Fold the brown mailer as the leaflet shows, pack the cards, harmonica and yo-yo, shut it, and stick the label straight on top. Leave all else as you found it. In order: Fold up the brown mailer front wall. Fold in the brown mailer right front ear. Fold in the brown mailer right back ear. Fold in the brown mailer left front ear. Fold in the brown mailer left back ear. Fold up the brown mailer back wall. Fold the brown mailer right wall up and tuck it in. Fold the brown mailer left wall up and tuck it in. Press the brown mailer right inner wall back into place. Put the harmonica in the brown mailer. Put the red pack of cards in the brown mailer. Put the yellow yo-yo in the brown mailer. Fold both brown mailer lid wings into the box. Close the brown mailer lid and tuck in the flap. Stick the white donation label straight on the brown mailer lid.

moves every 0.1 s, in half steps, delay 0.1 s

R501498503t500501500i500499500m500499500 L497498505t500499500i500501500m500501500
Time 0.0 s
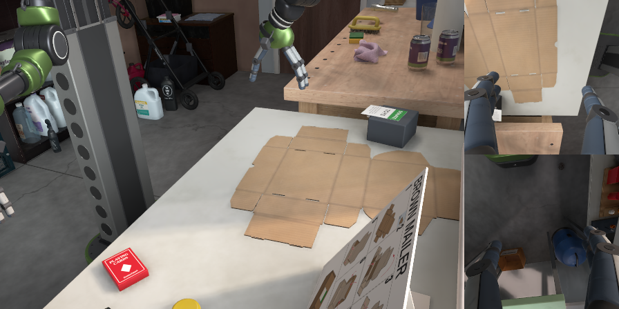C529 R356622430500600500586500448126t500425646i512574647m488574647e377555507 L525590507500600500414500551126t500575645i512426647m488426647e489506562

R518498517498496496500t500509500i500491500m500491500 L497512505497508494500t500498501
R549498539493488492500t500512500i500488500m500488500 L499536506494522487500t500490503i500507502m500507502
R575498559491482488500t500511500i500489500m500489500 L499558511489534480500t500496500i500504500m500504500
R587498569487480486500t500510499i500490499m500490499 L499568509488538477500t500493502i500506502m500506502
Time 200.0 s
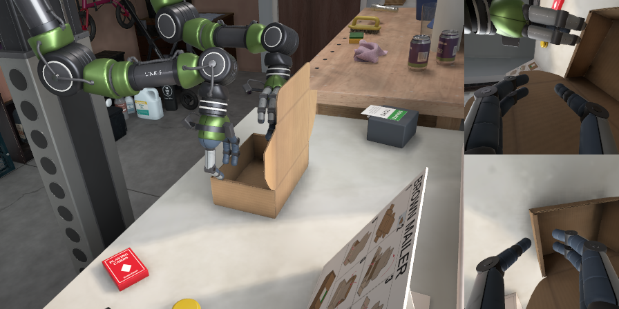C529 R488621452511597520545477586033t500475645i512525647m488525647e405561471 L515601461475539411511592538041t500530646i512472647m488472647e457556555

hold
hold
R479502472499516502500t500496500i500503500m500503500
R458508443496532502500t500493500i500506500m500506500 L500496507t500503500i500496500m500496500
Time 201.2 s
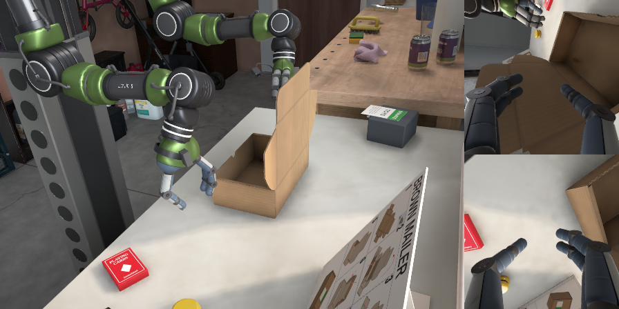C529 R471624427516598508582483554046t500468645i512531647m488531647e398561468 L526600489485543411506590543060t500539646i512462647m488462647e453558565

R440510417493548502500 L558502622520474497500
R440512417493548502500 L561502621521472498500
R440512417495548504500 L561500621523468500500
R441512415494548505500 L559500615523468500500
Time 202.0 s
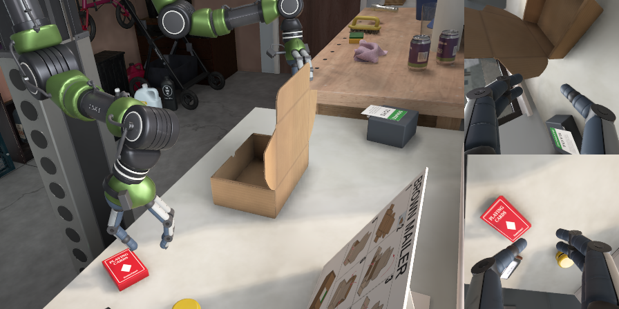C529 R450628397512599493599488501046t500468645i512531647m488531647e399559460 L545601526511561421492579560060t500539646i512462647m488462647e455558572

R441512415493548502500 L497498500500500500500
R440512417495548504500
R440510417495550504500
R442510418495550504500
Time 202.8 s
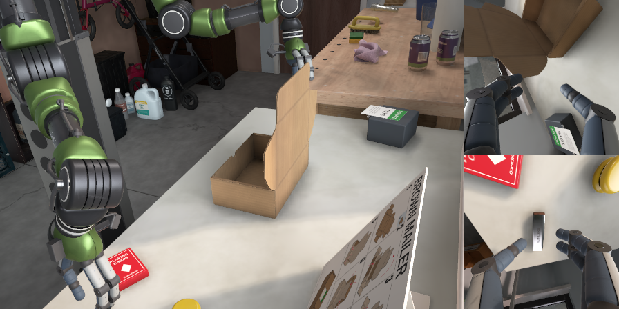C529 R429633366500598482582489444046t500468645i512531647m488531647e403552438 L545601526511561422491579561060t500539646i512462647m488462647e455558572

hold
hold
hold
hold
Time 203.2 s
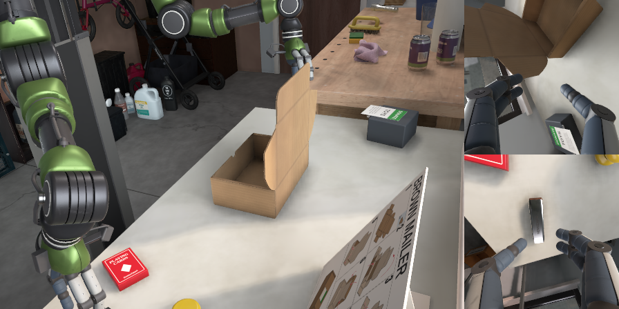C529 R428633364499598482580490441046t500468645i512531647m488531647e404552437 L545601526511561422491579561060t500539646i512462647m488462647e455558572

hold
R500498503
hold
hold
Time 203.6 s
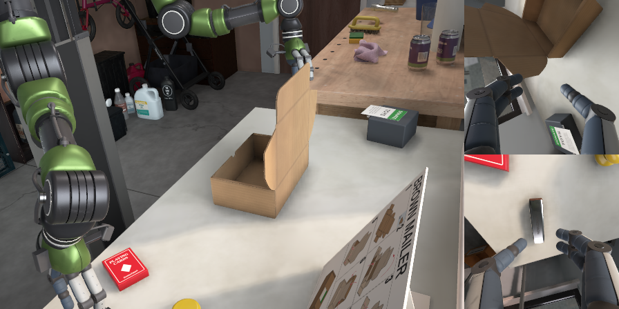C529 R428633364499598482580490441046t500468645i512531647m488531647e404552438 L545601526511561422491579561060t500539646i512462647m488462647e455558572

R501520508i500499500m500499500
R505542514t500505499i500496499m500496499
R504554515500498500500t500503500i500497500m500496500
R503550512i500498500m500497500
R501544506t500506499i500495499m500494499
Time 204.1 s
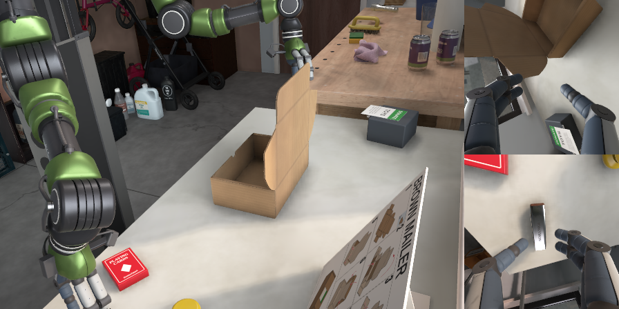C529 R429639366499598482580490441041t500471645i512528646m488528646e405551437 L545601526511561422491579561060t500539646i512462647m488462647e455558572

R500536503t500504500i500496500m500495500
R499522502t500504500i500496500m500495500
Rt500503501i500497501m500496501
Rt500503501i500496501m500496501
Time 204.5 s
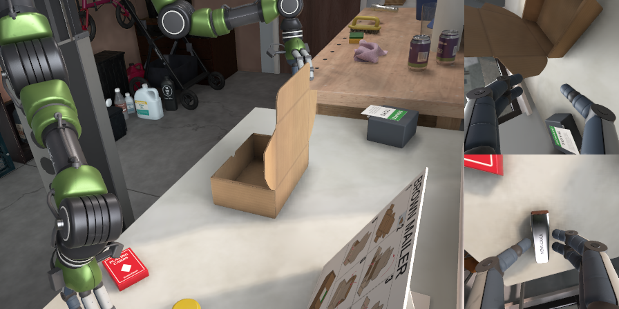C529 R429646366499598482581490442031t500475645i512524646m488522646e406549434 L545601526511561422491579561060t500539646i512462647m488462647e455558572

Rt500504500i500496500m500495500
Rt500505500i500495500m500494500
Rt500501500i500494500m500498499
R499488502t500503499i500498499m500497498
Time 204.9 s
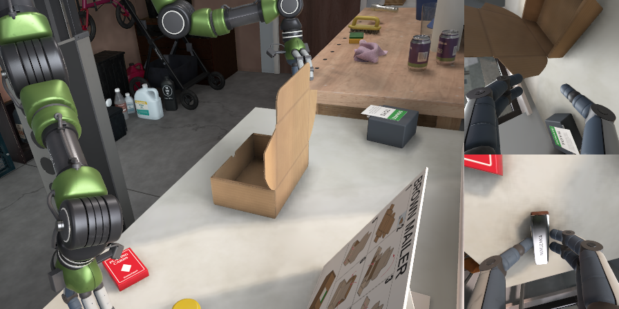C529 R429646366499598482581490442025t500478646i512521647m488519647e406549434 L545601526511561422491579561060t500539646i512462647m488462647e455558572

R499476502t500509497i500494498m500492497
R499458502t500515494i500491496m500489496
R498446503t500516494i500489496m500488496
R498456503
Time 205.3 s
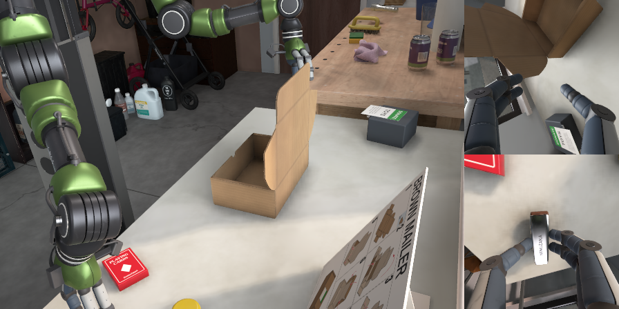C529 R429643366499598482581490442023t500479645i512519647m488518646e405550435 L545601526511561422491579561060t500539646i512462647m488462647e455558572

Rt500514495m500487496
R498490503
hold
hold
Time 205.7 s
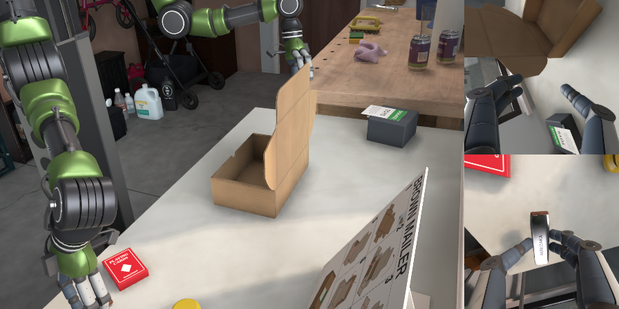C529 R429638367499598482581490442022t500479645i512519646m488518647e404552438 L545601526511561422491579561060t500539646i512462647m488462647e455558572

hold
hold
R520486533498486499500
R540474563498470496500
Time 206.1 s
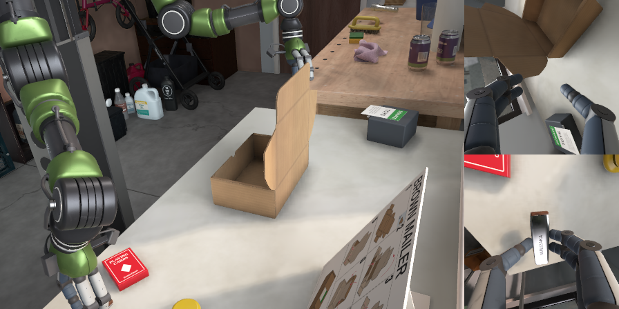C529 R430637367500598482582489443022t500479645i512519646m488518647e404552439 L545601526511561422491579561060t500539646i512462647m488462647e455558572

R556464588499458494500
R559460595500454493500
R560460596500452493500
R559462595500454493500
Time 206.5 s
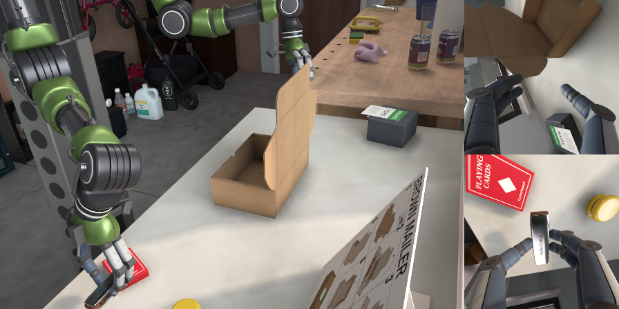C529 R440631383508598482593486466022t500479645i512519646m488518647e400558454 L545601526511561422491579561060t500539646i512462647m488462647e455558572

R563462593500454493500
R567462591499454494500
R572460590498454493500
R575458590496454495500
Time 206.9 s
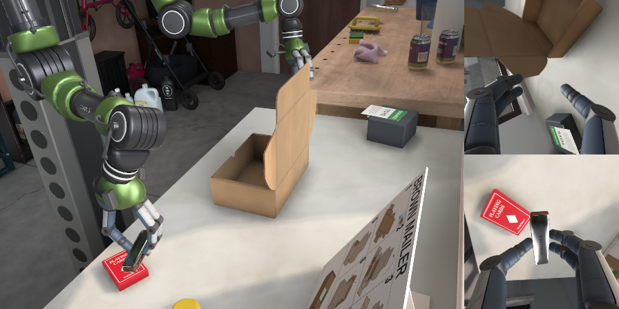C529 R452625398516598485598483493022t500479645i512519646m488518647e396560463 L545601526511561422491579561060t500539646i512462647m488462647e455558572

R575456590496454495500
R578456589496452495500
R576458588498452493500
R578458589498454493500
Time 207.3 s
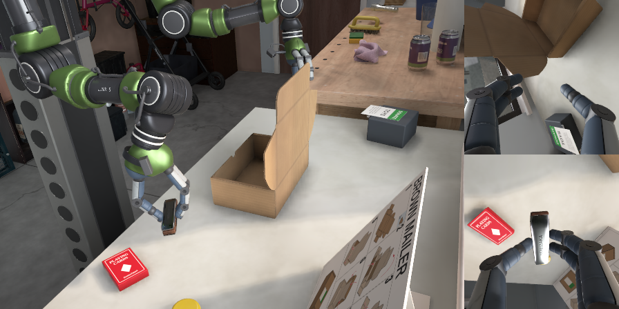C529 R465617413522597488596480520022t500479645i512519646m488518647e395561468 L545601526511561422491579561060t500539646i512462647m488462647e455558572

R578462589496454495500
R576468592496454495500
R573484595497454498500
R570500600496454502500
